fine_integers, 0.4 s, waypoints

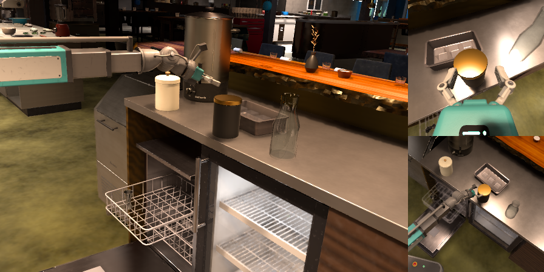R 741 -466 1018, 64 -65 -41, -71 -70 0, 66. Camera -474 -1012 1298, 85 40 -34, 45 -89 5
74103,-46600,101772,21494,-9011,13897,6591

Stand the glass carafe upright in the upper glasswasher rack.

69385,-61364,102812,19782,-10138,13706,6893
